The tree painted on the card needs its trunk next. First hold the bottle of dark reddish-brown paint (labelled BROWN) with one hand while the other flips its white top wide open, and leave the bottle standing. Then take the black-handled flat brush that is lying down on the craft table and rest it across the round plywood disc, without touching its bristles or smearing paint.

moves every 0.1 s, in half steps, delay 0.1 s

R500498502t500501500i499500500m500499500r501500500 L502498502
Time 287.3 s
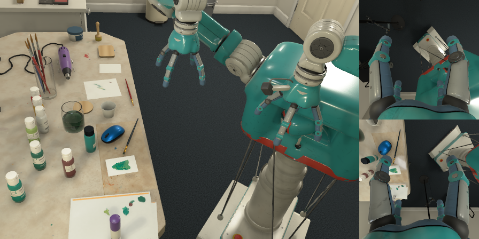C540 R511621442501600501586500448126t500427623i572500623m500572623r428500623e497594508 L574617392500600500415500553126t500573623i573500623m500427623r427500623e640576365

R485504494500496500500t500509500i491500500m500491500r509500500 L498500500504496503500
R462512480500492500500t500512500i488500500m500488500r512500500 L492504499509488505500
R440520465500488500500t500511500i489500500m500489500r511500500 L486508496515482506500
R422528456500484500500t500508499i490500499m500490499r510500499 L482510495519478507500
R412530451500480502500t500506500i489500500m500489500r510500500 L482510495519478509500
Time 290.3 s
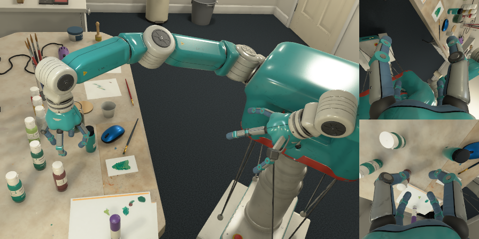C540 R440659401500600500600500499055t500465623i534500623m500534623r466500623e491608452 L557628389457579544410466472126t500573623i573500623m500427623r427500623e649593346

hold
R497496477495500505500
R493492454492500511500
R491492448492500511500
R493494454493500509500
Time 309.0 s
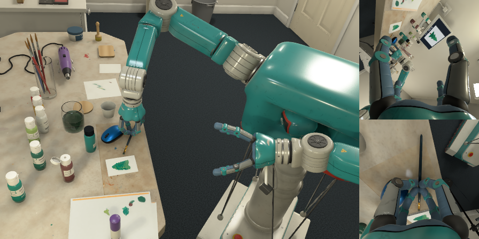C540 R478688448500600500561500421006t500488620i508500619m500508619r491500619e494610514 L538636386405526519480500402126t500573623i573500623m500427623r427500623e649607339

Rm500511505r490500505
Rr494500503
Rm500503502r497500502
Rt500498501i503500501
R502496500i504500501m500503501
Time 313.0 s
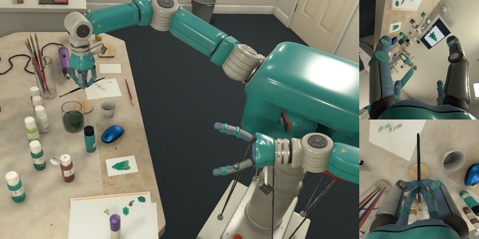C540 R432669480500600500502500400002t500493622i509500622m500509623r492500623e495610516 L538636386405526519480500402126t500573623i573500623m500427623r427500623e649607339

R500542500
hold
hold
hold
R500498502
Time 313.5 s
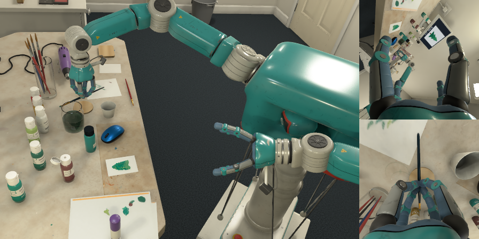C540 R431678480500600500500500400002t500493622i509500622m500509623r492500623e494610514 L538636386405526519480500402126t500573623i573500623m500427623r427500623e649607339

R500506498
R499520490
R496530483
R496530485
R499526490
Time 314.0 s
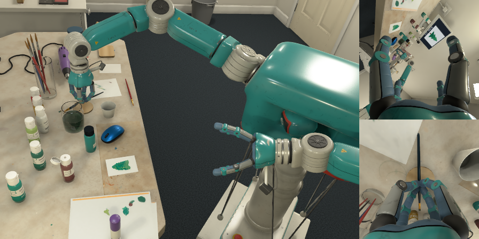C540 R430683478500600500500500400002t500493622i509500622m500509623r492500623e492610511 L538636385405526519480500402126t500573623i573500623m500427623r427500623e649607339

R501518496
R500510500
hold
hold
R502498500t500508496i488500493m500488493r514500492
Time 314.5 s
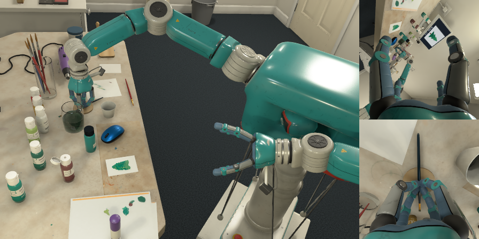C540 R430687477500600500500500400002t500493622i509500623m500509623r493500623e491611509 L538636386405526519480500402126t500573623i573500623m500427623r427500623e649607339

Rt500503498i495500497m500495497r505500497
Rt500499500i501500500m500501500r499500500
Rt500498500i502500500m500502500r498500500
Rt500497500i503500500m500503500r497500500
Rt500495500i505500500m500504500r496500500
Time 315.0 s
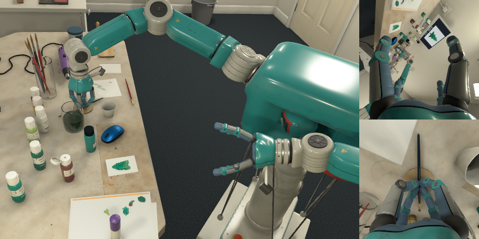C540 R430687477500600500500500400005t500492622i510500623m500510623r491500623e491611509 L538636386405526519480500402126t500573623i573500623m500427623r427500623e649607339

Rt500492500i507500500m500507500r492500500
Rt500494501i505500501m500507500r491500500
Rm500504500r494500500
Rr498500500
R500496502t500496500i504500500m500503500r497500500
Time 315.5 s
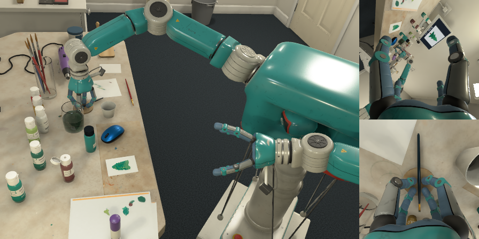C540 R430688477500600500500500400019t500484623i516500623m500517623r482500623e491611509 L538636386405526519480500402126t500573623i573500623m500427623r427500623e649607339

R500482502t500490500i512500500m500510500r491500500
R502462500i511500500
R502436500i507500500
R502418502
R508406503t500499500
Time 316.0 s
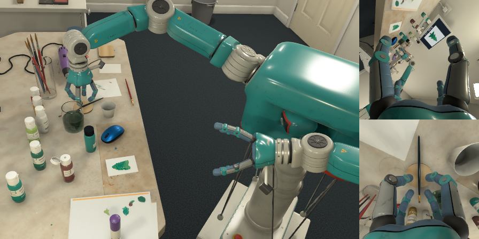C540 R430678477500600500501500400038t500474623i526500623m500526623r474500623e492610511 L538636386405526519480500402126t500573623i573500623m500427623r427500623e649607339

R518400503t500496500i503500500m500503500r497500500
R544412504t500488500i512500500m500511500r489500500
R570430504t500481500i519500500m500519500r481500500
R586448505t500484500i517500500r483500500
R592462503
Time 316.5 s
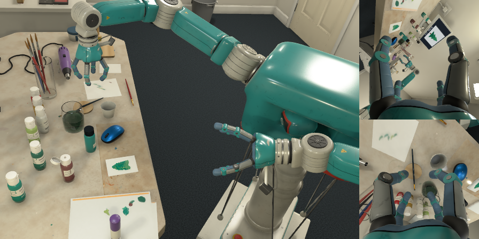C540 R442655477500600500501500400065t500460623i539500623m500539623r462500623e498610520 L538636386405526519480500402126t500573623i573500623m500427623r427500623e649607339

R580472504
R560480503
R534488501
hold
R502498500
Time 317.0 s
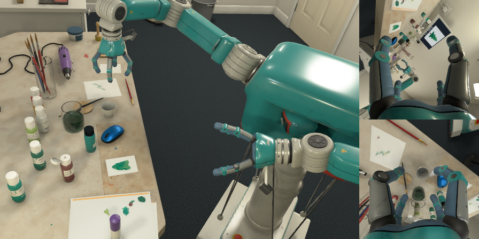C540 R458650478500600500501500400078t500454623i546500623m500546623r454500623e505613531 L538636386405526519480500402126t500573623i573500623m500427623r427500623e649607339

hold
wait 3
R500500500
hold
hold
hold
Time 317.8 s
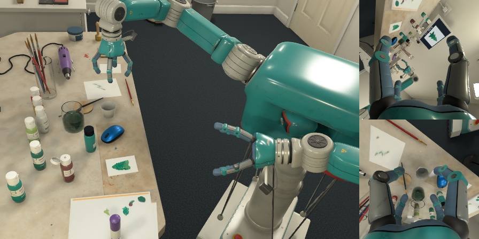C540 R458650478500600500501500400078t500454623i546500623m500546623r454500623e504613531 L538636386405526519480500402126t500573623i573500623m500427623r427500623e649607339

hold
hold
hold
hold
hold
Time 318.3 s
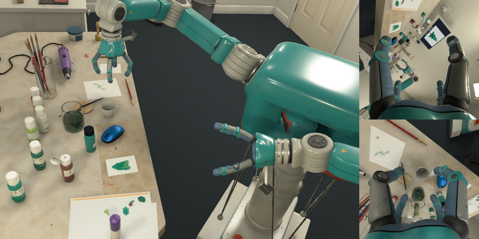C540 R458650478500600500501500400078t500454623i546500623m500546623r454500623e504613531 L538636386405526519480500402126t500573623i573500623m500427623r427500623e649607339

hold
hold
hold
hold
hold
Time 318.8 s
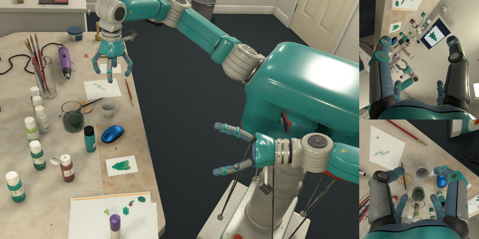C540 R458650478500600500501500400078t500454623i546500623m500546623r454500623e504613531 L538636386405526519480500402126t500573623i573500623m500427623r427500623e649607339

done
